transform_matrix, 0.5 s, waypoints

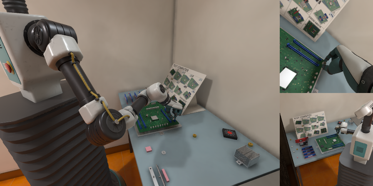R 390 -466 70, 4 -3 -100, 78 -62 5, 1, tips 15 35 124, 16 57 126, 6 45 62, -10 42 56, -22 41 51. Base. Camera -225 -666 510, 75 52 -41, 55 -84 -6
matrix: 0.618 0.785 0.037 0.390 0.786 -0.617 -0.034 -0.466 -0.004 0.050 -0.999 0.070; gripper: 0.001; thumb: 0.015 0.035 0.124; index: 0.016 0.057 0.126; middle: 0.006 0.045 0.062; ring: -0.010 0.042 0.056; little: -0.022 0.041 0.051
base: 0.000 0.000 0.000

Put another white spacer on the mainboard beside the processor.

matrix: 0.617 0.786 0.031 0.332 0.787 -0.617 -0.027 -0.364 -0.002 0.041 -0.999 0.082; gripper: 0.000; thumb: 0.016 0.044 0.121; index: 0.018 0.048 0.122; ring: -0.011 0.042 0.056; little: -0.021 0.041 0.051
